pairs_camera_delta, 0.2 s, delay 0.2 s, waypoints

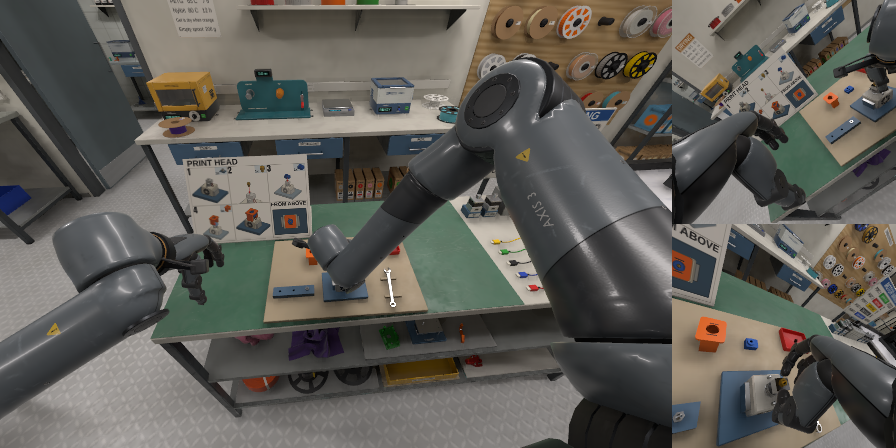R 28 127 713, 0 75 66, 53 -56 64, 9, tips 17 29 107, 25 64 109, 6 44 75, -13 41 66. L -249 105 494, 0 75 66, 7 66 -75, 69, tips 17 -4 124, 27 -89 125, 6 -90 125, -13 -40 66. Camera 667, 0 -75 -66

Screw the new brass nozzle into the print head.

R: position x=-4 y=-3 z=+3 rotation rx=+0.2 ry=-38.1 rz=-32.7 grip=-1 thumb thumb_x=+0 thumb_y=+1 thumb_z=+1 index index_x=+0 index_y=+0 index_z=+0 middle middle_x=+0 middle_y=-1 middle_z=+0 ring ring_x=+0 ring_y=+0 ring_z=+0 | L: position x=+0 y=+0 z=+0 rotation rx=+0.1 ry=+0.0 rz=-0.2 grip=-1 thumb thumb_x=+0 thumb_y=+1 thumb_z=+0 index index_x=+0 index_y=+0 index_z=+0 middle middle_x=+0 middle_y=-1 middle_z=+0 ring ring_x=+0 ring_y=+0 ring_z=+0
